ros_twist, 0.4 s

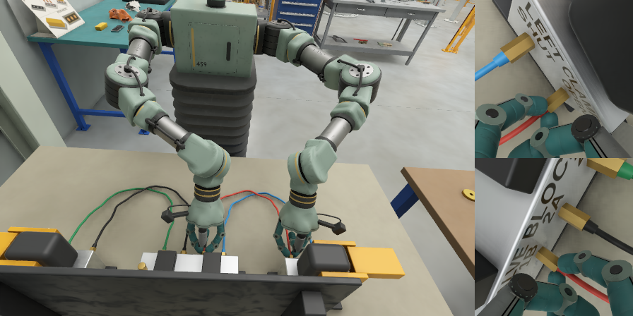R 675 24 912, 47 -3 -88, -88 5 -47, 20, tips 0 28 102, 9 8 144, -10 9 145. L 676 247 914, 44 -1 -90, 90 -2 44, 22, tips 0 -28 101, 9 -11 145, -10 -11 146. Base. Camera 932 69 1484, -72 4 -69, -1 100 7

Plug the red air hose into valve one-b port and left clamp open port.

right_twist: {linear: {x: -0.026, y: 0.003, z: -0.012}, angular: {x: 0.00, y: 0.00, z: 0.00}}
right_gripper: {position: 0.001}
right_thumb: {thumb_x: 0.000, thumb_y: 0.000, thumb_z: 0.000}
right_index: {index_x: 0.000, index_y: 0.000, index_z: 0.000}
right_middle: {middle_x: 0.000, middle_y: 0.000, middle_z: 0.000}
left_twist: {linear: {x: -0.028, y: -0.001, z: -0.011}, angular: {x: 0.00, y: 0.00, z: 0.00}}
left_gripper: {position: 0.001}
left_thumb: {thumb_x: 0.000, thumb_y: 0.000, thumb_z: 0.000}
left_index: {index_x: 0.000, index_y: 0.000, index_z: 0.000}
left_middle: {middle_x: 0.000, middle_y: 0.000, middle_z: 0.000}
cmd_vel: {linear: {x: 0.002, y: 0.000}, angular: {z: -0.001}}
